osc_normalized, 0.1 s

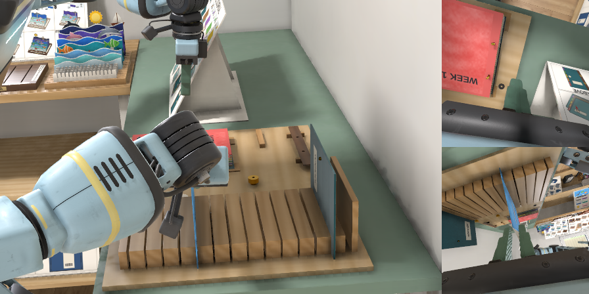R 433 -221 172, 0 81 -58, -100 3 4, 14. L 435 379 118, -9 0 -100, 0 100 0, 0. Base. Camera 446 -1199 628, 4 92 -38, 100 -6 -5

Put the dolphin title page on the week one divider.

[0.007, 0.002, -0.005, -0.011, -0.009, 0.008, 0.74, 0.000, 0.000, 0.000, 0.000, 0.000, 0.000, 0.99, 0.000, 0.000, 0.000]
